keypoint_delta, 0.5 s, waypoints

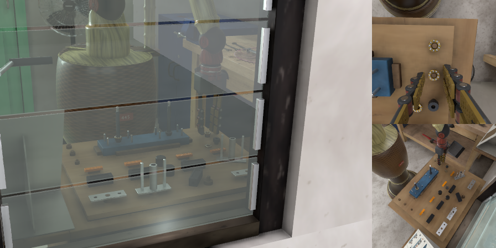R 83 548 1482, -1 100 0, 89 1 45, 34. Base. Camera 596, 1 34 94, 100 -2 0

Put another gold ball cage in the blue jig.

R498503501533501515473500485 B500500500
